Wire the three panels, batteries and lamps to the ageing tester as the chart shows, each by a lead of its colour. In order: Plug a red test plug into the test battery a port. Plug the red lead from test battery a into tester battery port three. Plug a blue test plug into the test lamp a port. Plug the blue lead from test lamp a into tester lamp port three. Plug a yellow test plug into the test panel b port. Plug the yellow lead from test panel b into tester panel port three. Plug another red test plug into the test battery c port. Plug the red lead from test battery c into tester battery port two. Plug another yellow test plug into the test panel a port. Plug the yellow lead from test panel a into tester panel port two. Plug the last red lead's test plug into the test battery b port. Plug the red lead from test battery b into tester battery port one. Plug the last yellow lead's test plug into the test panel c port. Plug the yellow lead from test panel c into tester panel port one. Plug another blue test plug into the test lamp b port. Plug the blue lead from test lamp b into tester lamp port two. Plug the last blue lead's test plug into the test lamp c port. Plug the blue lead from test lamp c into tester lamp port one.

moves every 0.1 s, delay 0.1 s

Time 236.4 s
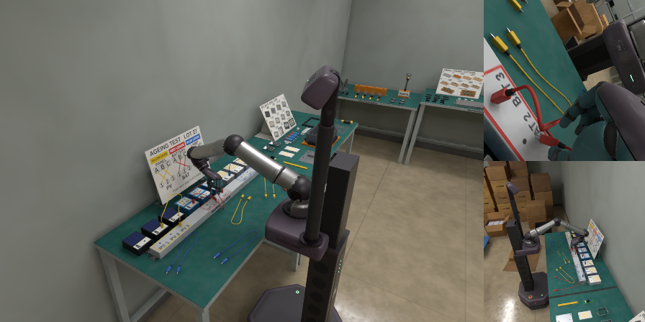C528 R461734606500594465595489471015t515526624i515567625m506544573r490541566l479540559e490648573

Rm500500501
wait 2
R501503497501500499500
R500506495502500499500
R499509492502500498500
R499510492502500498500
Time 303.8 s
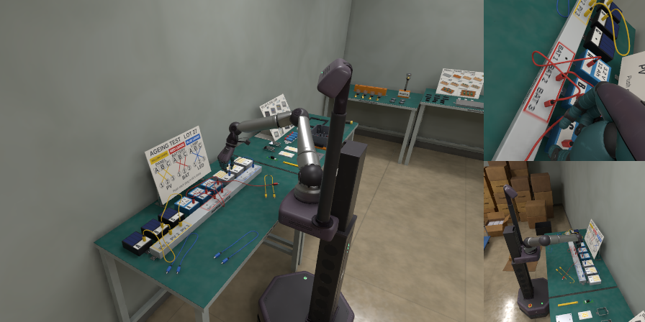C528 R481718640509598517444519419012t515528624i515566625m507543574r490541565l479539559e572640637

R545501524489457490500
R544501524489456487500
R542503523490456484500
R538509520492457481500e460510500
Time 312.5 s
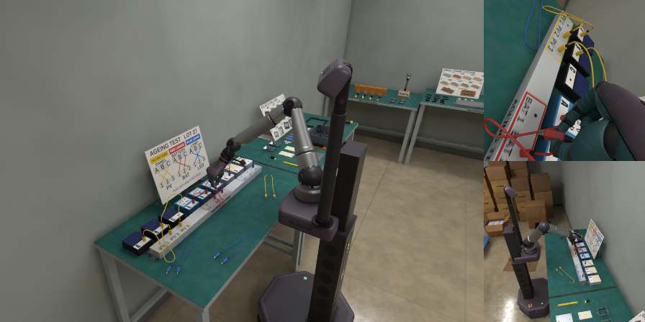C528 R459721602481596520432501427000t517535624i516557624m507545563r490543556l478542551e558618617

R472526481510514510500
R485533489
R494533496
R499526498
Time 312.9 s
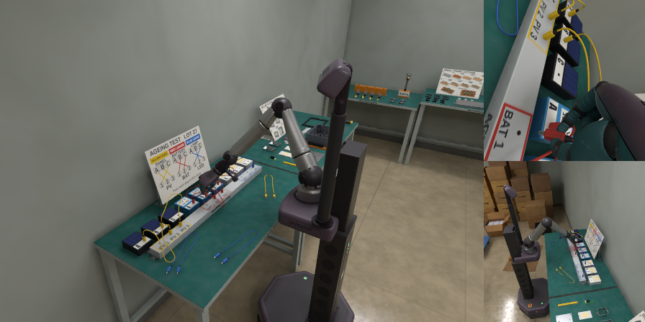C528 R450729595475591532422500438000t517535624i516557624m507545563r490543556l478542551e544616608

R501515499501501501500
hold
hold
R501500500
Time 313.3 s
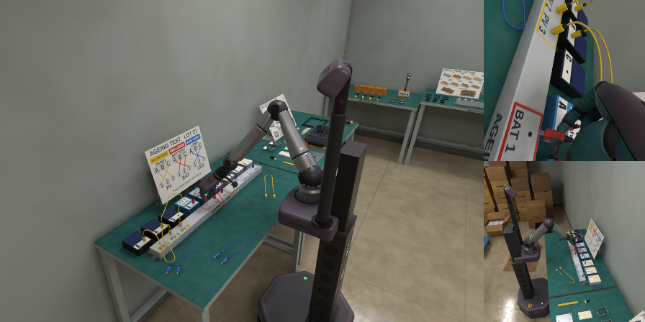C528 R449734595474591533421500439000t517535624i516557624m507545563r490543556l478542551e540620610

hold
hold
hold
hold
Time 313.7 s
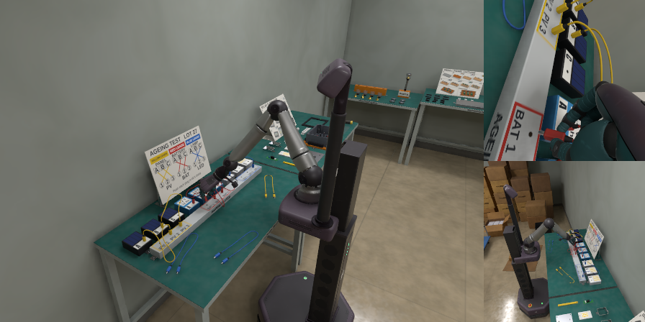C528 R449734595474591533421500439000t517535624i516557624m507545563r490543556l478542551e540620610

R501499501
hold
hold
hold
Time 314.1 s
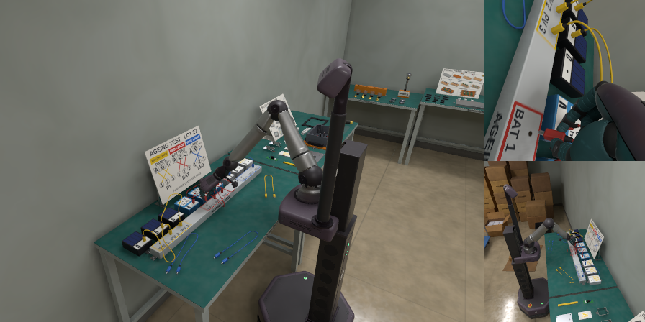C528 R449734595474591533421500439000t517535624i516557624m507545563r490543556l478542551e540620610

hold
hold
hold
hold
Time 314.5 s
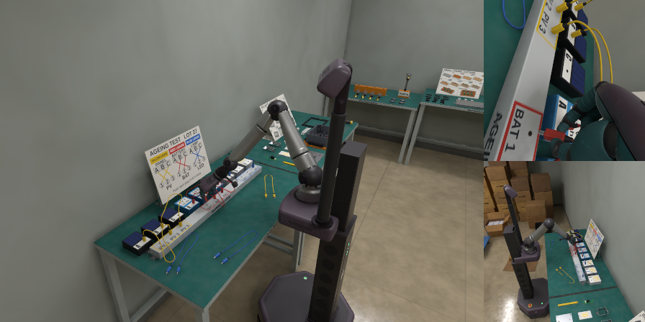C528 R449734595474591533421500439000t517535624i516557624m507545563r490543556l478542551e540620610

hold
R503505500
R504510500
R503512501t501511497
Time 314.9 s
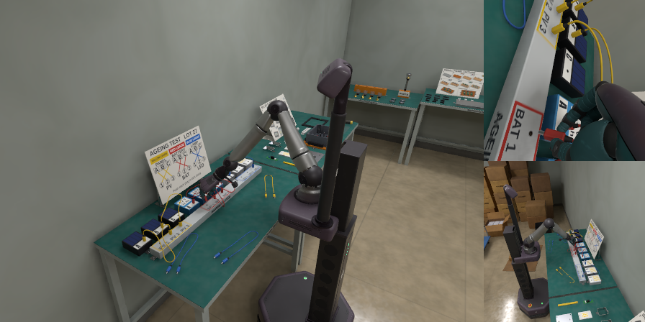C528 R450735595474591533421500439000t517535624i516557624m507545563r490543556l478542551e540620610

R500510502
R497508502
R497506502t501511497i502489496
R500504500499500500500
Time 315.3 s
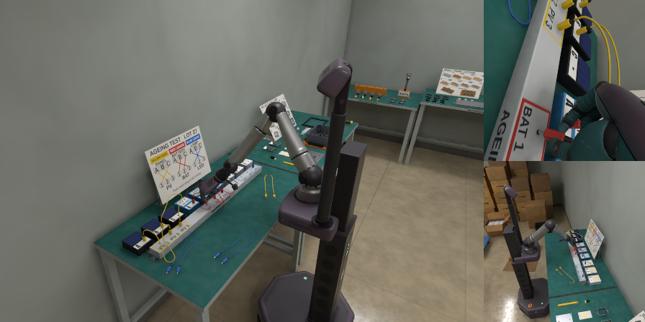C528 R449739596474591533421500439001t517535624i516557624m507545563r490543556l478542551e538623612

R503501497498500500500i502490496
R506499495497500500500
R507499494497500500500
R508499494497500499500
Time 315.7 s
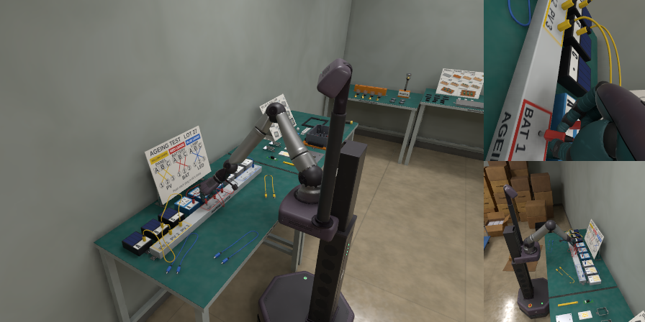C528 R450739595474592531421499439001t516535624i516557624m507545563r490543556l478542551e538624613

R507500494497500499500
R506500495
hold
hold
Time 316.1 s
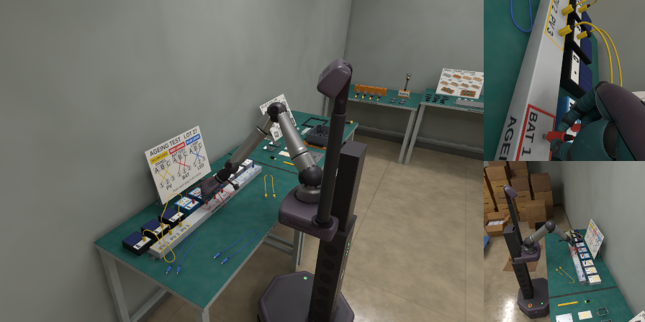C528 R451739594475593529421498439001t516535624i516557624m507545563r490543556l478542551e540624614

hold
Rt503510496
hold
hold
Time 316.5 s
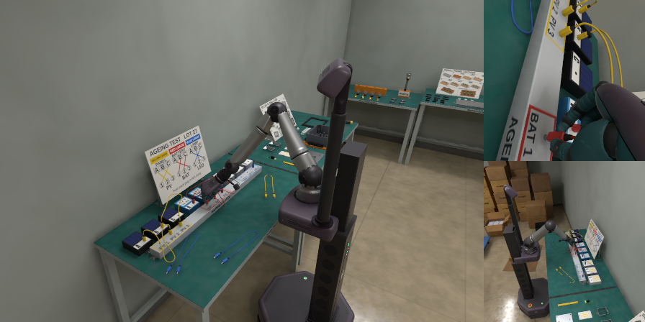C528 R452739593475593529421498439001t516535624i516557624m507545563r490543556l478542551e540624615

hold
hold
Rt499511497
hold
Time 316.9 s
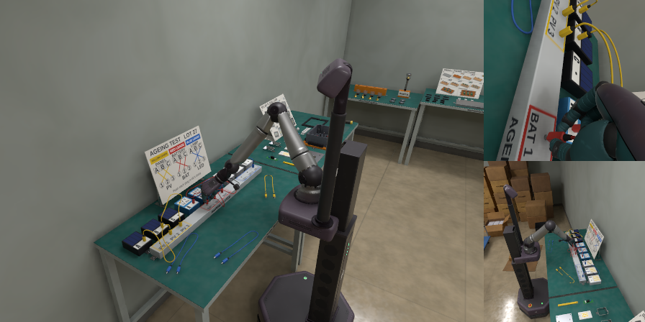C528 R452739593475593528421498439001t517535624i517557624m507545563r490543556l478542551e540624615

hold
hold
hold
R500500501t502515495i502487496
